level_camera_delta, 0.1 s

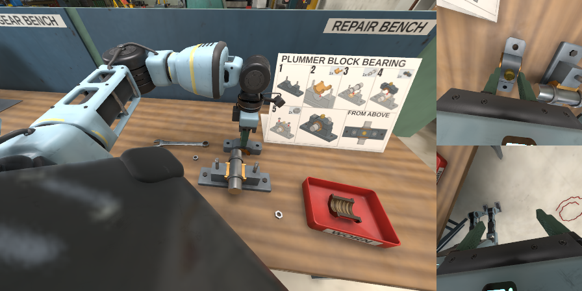R 393 149 -231, 0 100 0, 69 0 -72, 110. L 87 344 359, 0 100 0, -12 0 -99, 36. Base. Head 46 47. Camera 404, 0 73 69, 100 0 0

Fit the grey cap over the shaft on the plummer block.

R500500500 L500506500500500500500 B500500500
